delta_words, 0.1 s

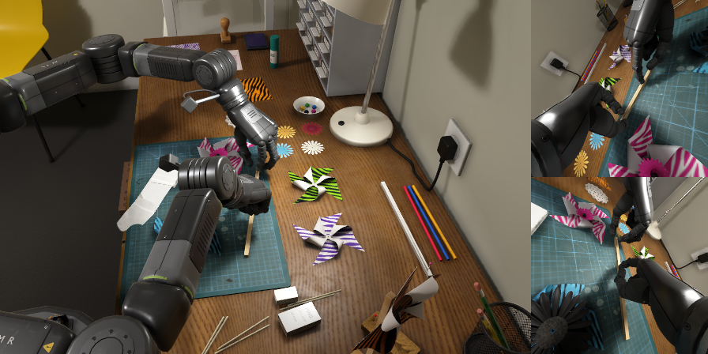R -48 686 627, 0 100 0, 54 0 84, 0, tips 33 78 95, 29 110 121, 6 40 64, -10 38 59, -22 37 54. L -23 675 777, 4 100 -3, -79 5 61, 15, tips 15 -30 124, 16 -56 126, 4 -64 124, -10 -40 66, -22 -40 60. Camera 1454, 0 68 74, 100 0 0

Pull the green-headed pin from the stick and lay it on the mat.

R down 1 tipaway 0t500500500i500499500m500500501r500500500l500500500 L right 0 tipaway 0i500500500m500499501r500500500l500500500
